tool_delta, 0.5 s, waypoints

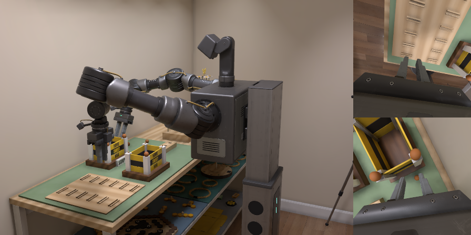R -326 610 1975, -27 91 -30, -74 0 67, 36. L -308 536 1416, 0 100 0, 46 0 89, 21. Base. Camera 727, 0 25 97, 100 2 0

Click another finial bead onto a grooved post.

R472511556500502500500 L500500500 B500500500
